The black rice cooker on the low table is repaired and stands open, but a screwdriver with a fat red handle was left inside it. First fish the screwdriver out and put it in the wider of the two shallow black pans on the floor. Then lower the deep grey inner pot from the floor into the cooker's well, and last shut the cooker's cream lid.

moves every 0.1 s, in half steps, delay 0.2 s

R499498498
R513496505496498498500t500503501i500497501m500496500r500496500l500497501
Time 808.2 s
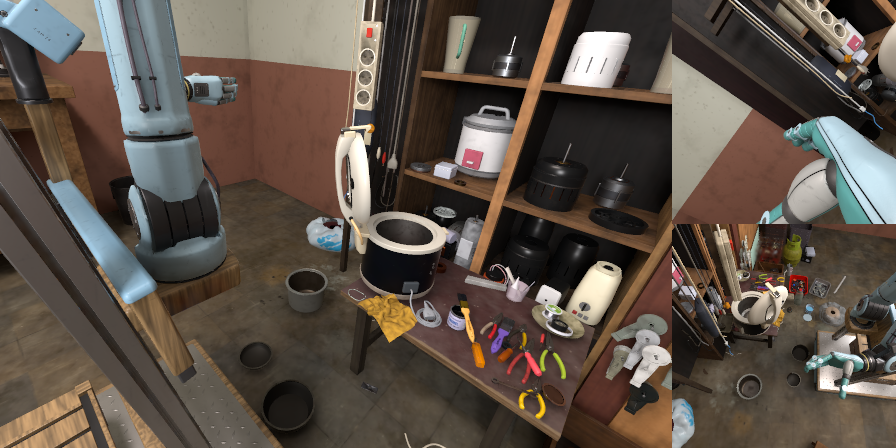C527 R408523514482499598598504518096t515488623i521606624m504606625r487607622l472604602e420460397

R534494518489496495500t500507501i500493501m500493500r500493500l500495503
R561486529482490488500t500510501i500490501m500490500r500490500l500493504
R580478536476486485500t500511500i500490500m500490500r500490500
R591468535472480480500t500510500i500490500m500489500r500490500l501494503
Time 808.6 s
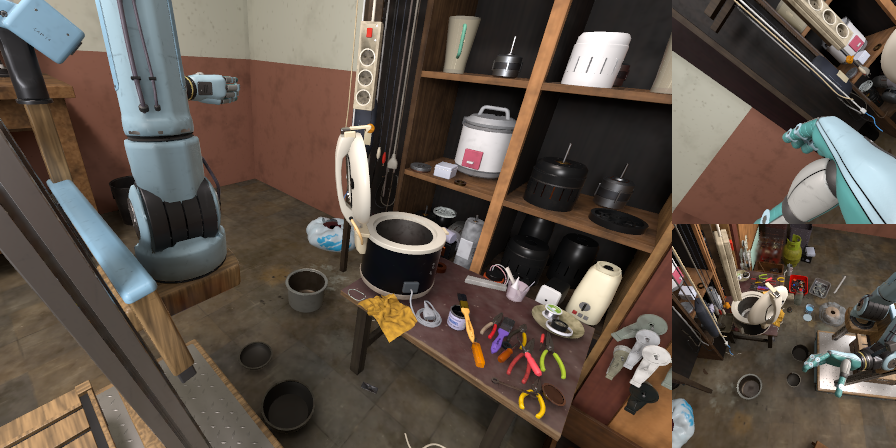C527 R413522516480504598598502520088t515495624i521598626m504599625r488599622l472600605e423460396

R599460532468478478500t500510500i500490500m500489500r500490500l501493503
R604456526466476475500t500511500i500490500m500489500r500489500l500491503
R607456522465476473500t500511500i500490500m500489500r500489500l500490501
R608456514467476472500t500501500i500500499m500499500r500494500l500492500
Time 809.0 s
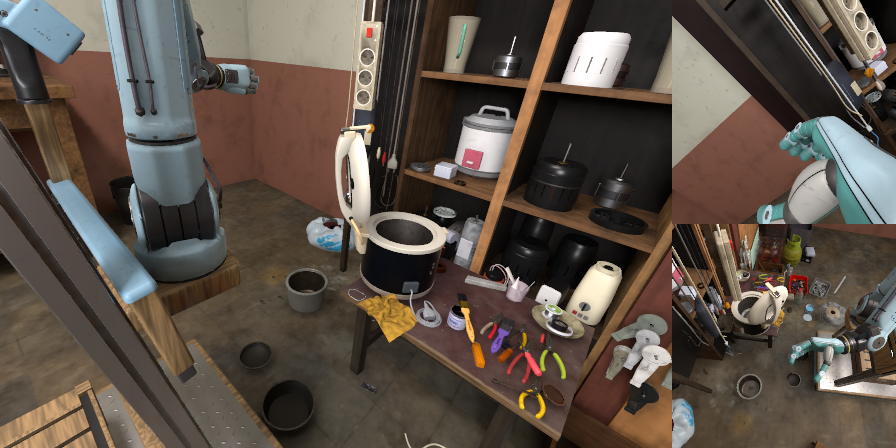C527 R428518522470524593595495532062t515508624i521585626m504585625r488586622l473590609e431458387

R609460508467478472500t501512499i500494499m500497499r500495500l500493500
R607464501469480472500t500499500i500498500m500498500r500499500l499500500
R599470493472482473500t500503500i500495500m500495500r500498500l500498500
R591476489473484475500t500507499i500496500m500498500l500498500
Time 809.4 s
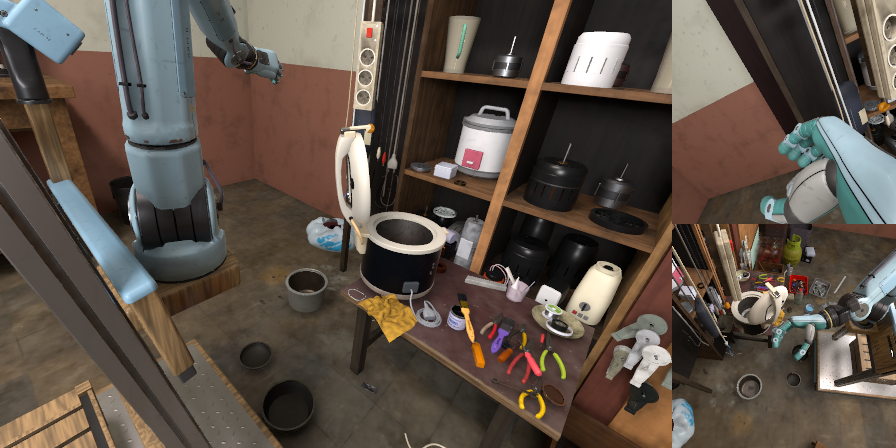C527 R446512524464546582588488545047t516517624i521578625m504580625r488578622l472581609e436458381

R569484487479490480500t500501500i500499500l500499500
R545490489487494487500t500504500i500498500m500498500r500499500l500499500
R527496489493496493500t500497500i500501500m500499500
R520496491494498494500t500498500e487500502
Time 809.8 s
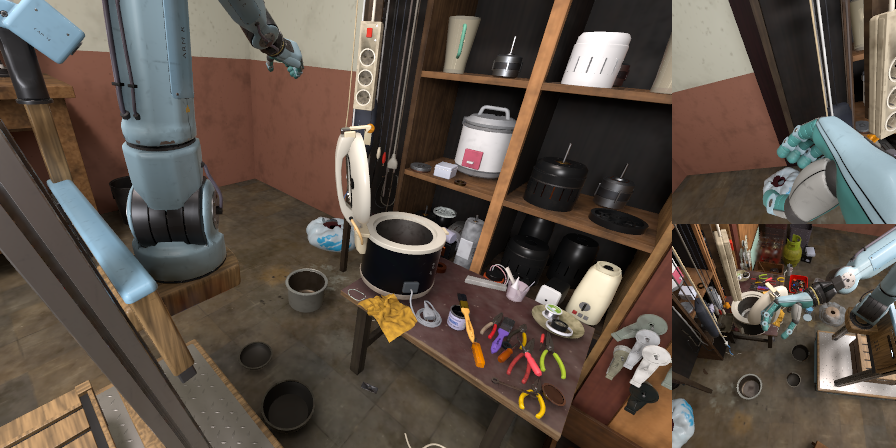C527 R458510522465559573583484553042t515519624i521576625m504578625r488578622l472580609e436458380

R518496490494498494500e482500502
R520498491494498494500e479500505
R520500491494498494500e482500505
R520500491495498496500
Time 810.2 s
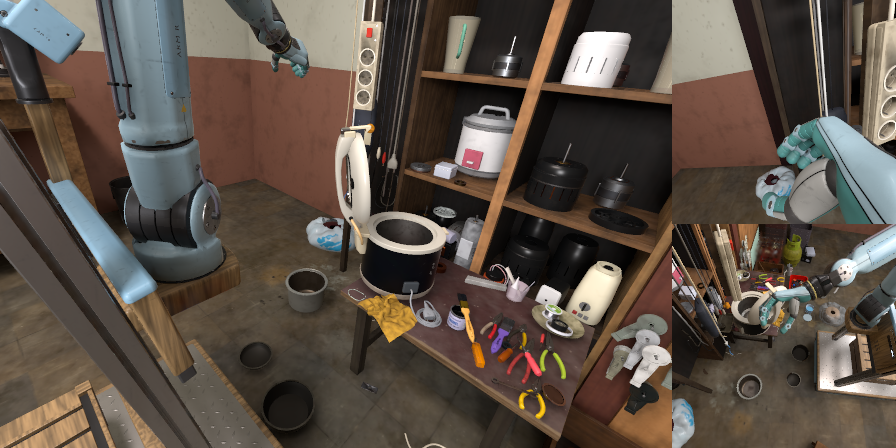C527 R461510521466563570582483555044t515518624i521576625m504576625r488577622l472579609e434458380

R520498491494500494500
R518498490494498494500
R519496489
R519498489495498496500
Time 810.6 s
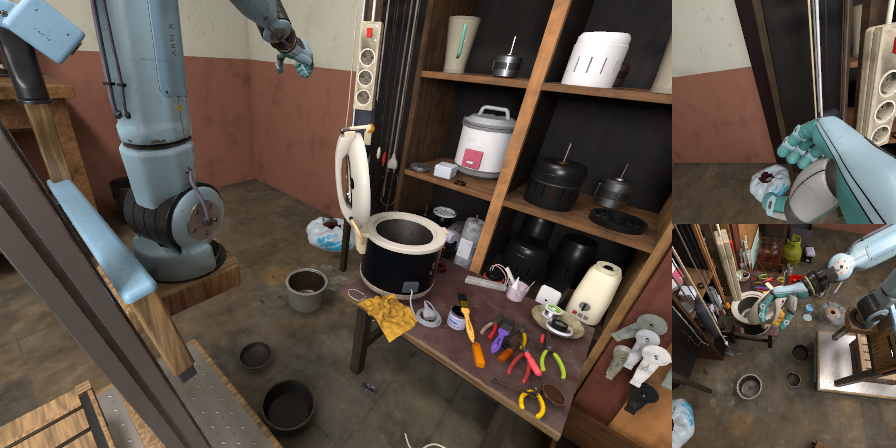C527 R465510520467566568581483556044t515517624i521577625m504576625r488577622l472579609e432458380

R538502477491498490500
R567508457482498483500
R592518436477500480500
R603524423474502479500
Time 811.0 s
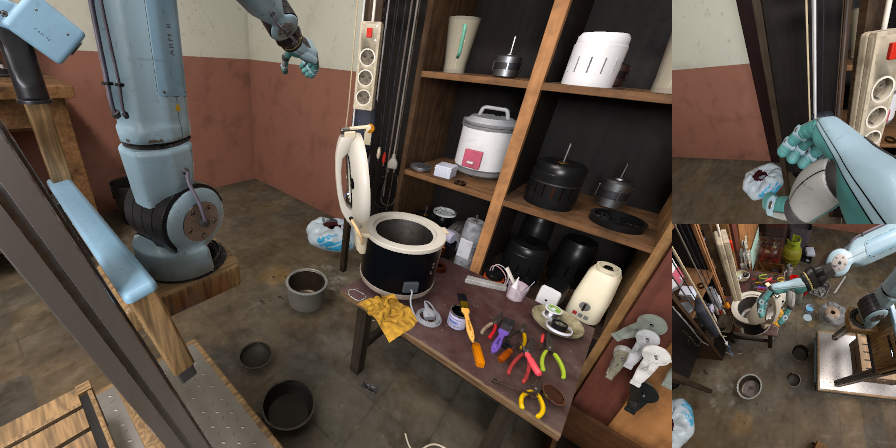C527 R471511516470571563579482558044t515517624i521577625m504576625r488577622l472579609e432458380

R603532416475504481500
R602536415473504482500
R602538415474506483500
R604538418476508485500
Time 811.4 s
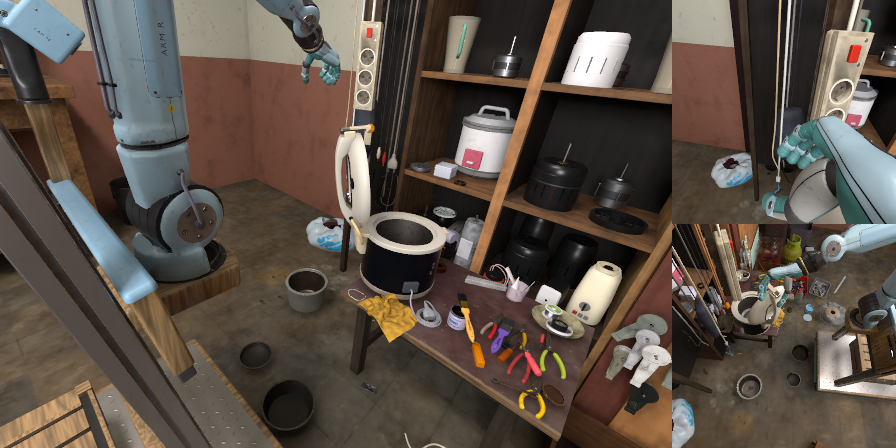C527 R486515505478581554578481560044t515517624i521577625m504576625r488577622l472579609e431458379

R611536428477510484500
R617532441477512484500
R625526464479512483500
R631520487480512485500
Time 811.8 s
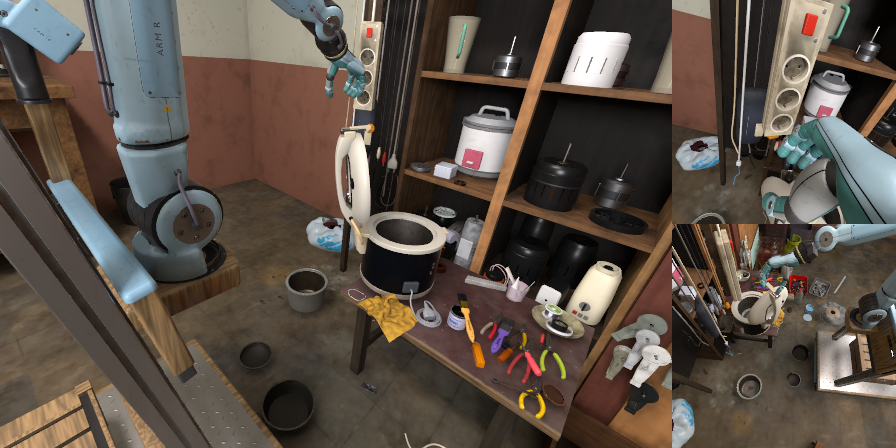C527 R507523491489590542579483558044t515517624i521577625m504576625r488577622l472579609e433458380

R632522510484508487500
R630528528486506490500
R626544536487500495500
R617562537487496499500
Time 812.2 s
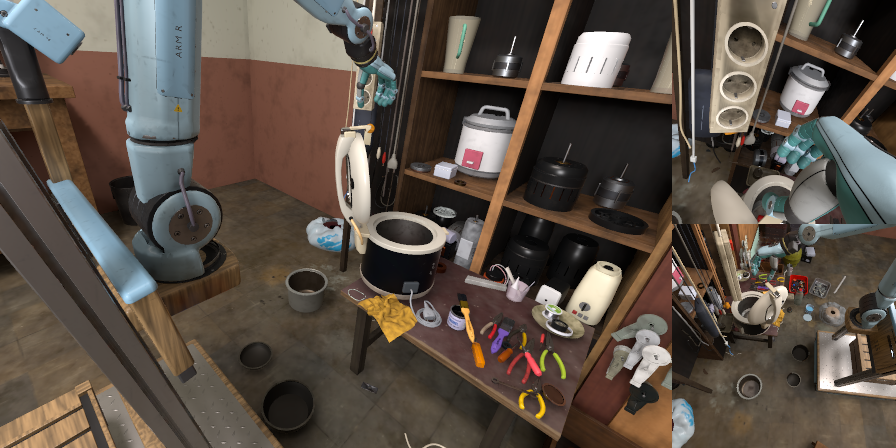C527 R529527490498595532581483556044t515517624i521577625m504576625r488577622l472579609e445459390

R605582531488492503500
R593598519488488508500
R582610510488486511500
R574618503488484511500
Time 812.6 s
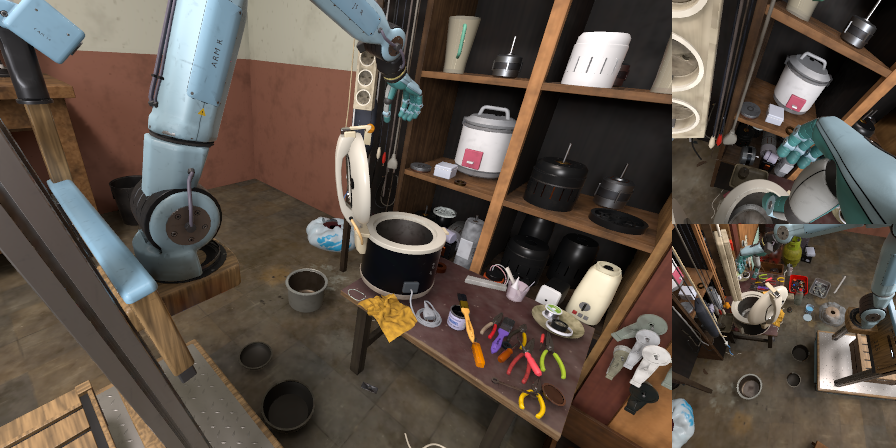C527 R548540495496597525579488560044t515517624i521577625m504576625r488577622l472579609e462465402

R564624498488484511500
R557628495489484512500
R549630494489486512500
R545632491489486512500
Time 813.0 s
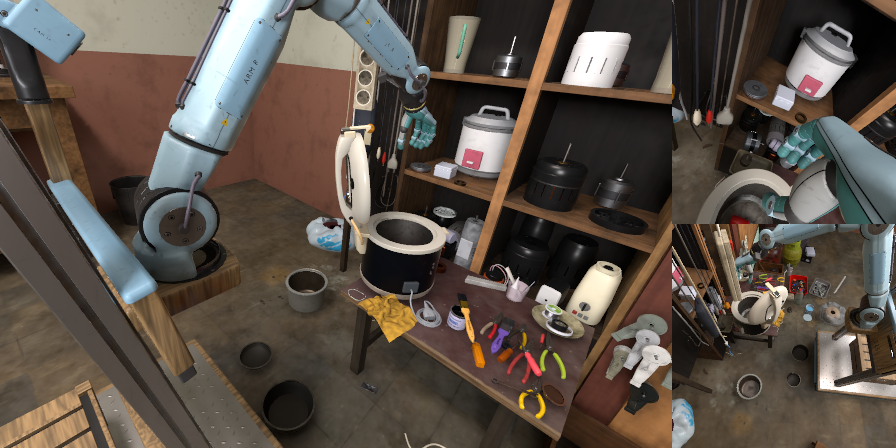C527 R559560495487598517574498568044t515517624i521577625m504576625r488577622l472579609e481474408

R537634490490488509500
R530632492491488508500
R523626492493490504500
R517614493495494503500
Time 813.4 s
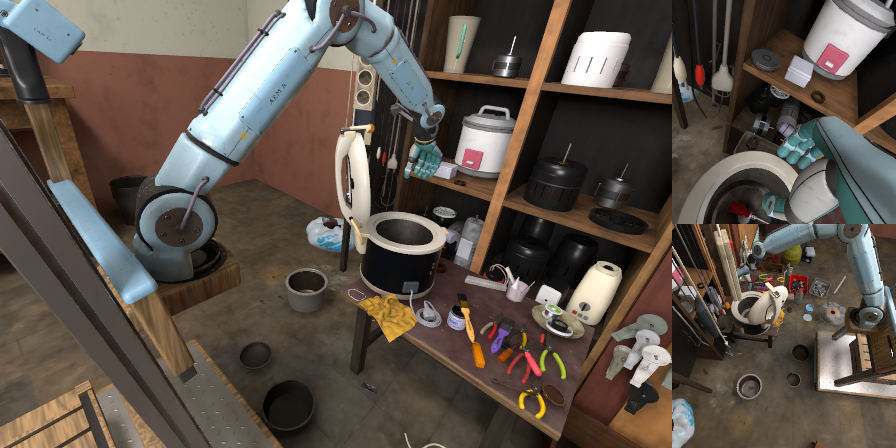C527 R565583494480597509568507573044t515517624i521577625m504576625r488577622l472579609e496485412

R509598496497496502500
R505578497
R503554498
hold
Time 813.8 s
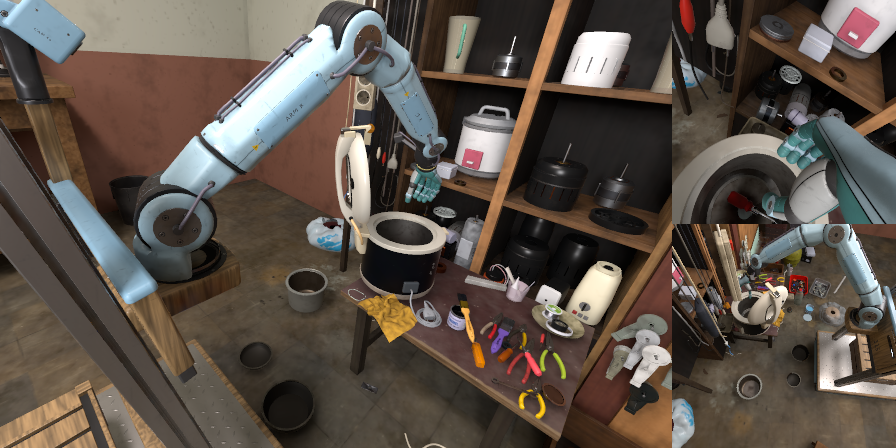C527 R568600493478597506565510575044t515517624i521577625m504576625r488577622l472579609e505494414

hold
hold
R497498499
hold
